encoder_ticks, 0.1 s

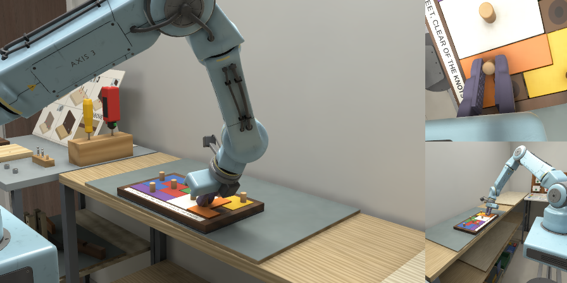R joints 42 55 32 105 6 41 51, 548 -58 49, 6 58 -81, 100 -9 0, 13. Torso joints 537. Base. Camera -116 -781 413, 66 71 -23, 73 -68 1
2522,2669,2408,3245,2112,2516,2625,13,537,0,0,2048

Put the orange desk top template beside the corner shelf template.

2525,2673,2410,3242,2106,2515,2628,10,537,0,0,2048
